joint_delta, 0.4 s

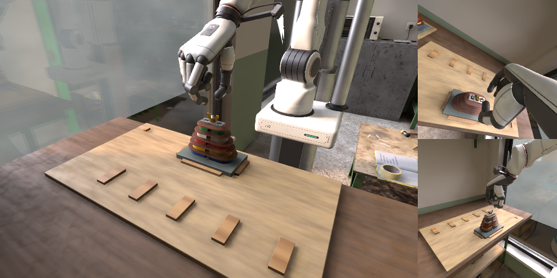R joints 16 -12 124 -6 36 -14, 541 -108 170, -1 1 -100, 97 -24 -1, 15, tips 24 41 154, 25 93 156, 9 62 106, -14 57 94, -30 56 85. Torso joints 459. Base. Camera 1054 184 380, -77 -44 -47, -51 86 1

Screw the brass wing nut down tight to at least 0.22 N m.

R437511516274493845499t500501500i500499500m500500500r500500500l501500500 B500500500
